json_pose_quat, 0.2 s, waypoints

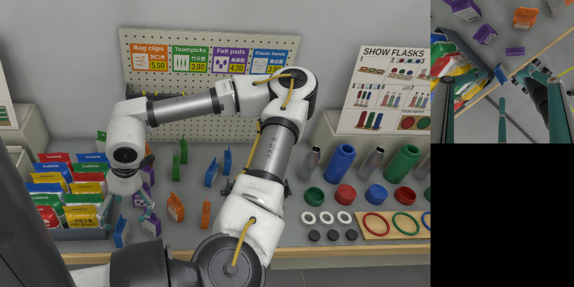R 354 -36 146, 5 13 -99, -98 -16 -7, 81, tips 0 -46 200, 41 23 200, -41 23 200. Base. Camera -147 -108 925, 66 -21 -72, -22 -97 9
{"arm": {"position": [0.354, -0.036, 0.146], "rotation": [0.067, -0.762, 0.644, 0.026], "gripper": 0.081, "thumb": [0.000, -0.046, 0.200], "index": [0.041, 0.023, 0.200], "middle": [-0.041, 0.023, 0.200]}, "base": [0.000, 0.000, 0.000]}

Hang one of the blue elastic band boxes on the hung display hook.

{"arm": {"position": [0.354, -0.038, 0.118], "rotation": [0.066, -0.773, 0.630, 0.027], "index": [0.040, 0.024, 0.200], "middle": [-0.040, 0.024, 0.200]}}
